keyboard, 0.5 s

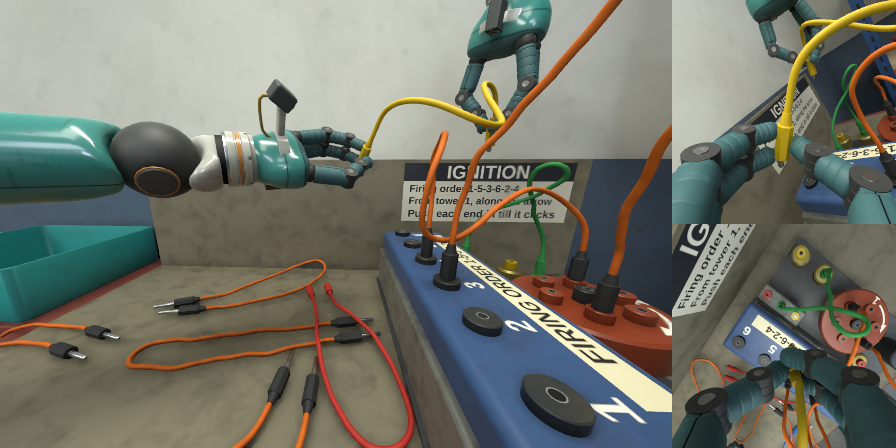R 224 -68 358, -3 100 5, 60 6 -79, 0, tips 0 -4 143, 12 5 145, -12 14 147. L 33 -18 338, 89 -4 45, 39 58 -72, 8, tips 0 12 145, 12 -12 147, -12 -14 146. Base. Head -4 13. Camera 1073, 0 23 97, 100 0 0

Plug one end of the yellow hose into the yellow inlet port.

R> d30 f14 w2 k3 e14 l1 L> d1 x8
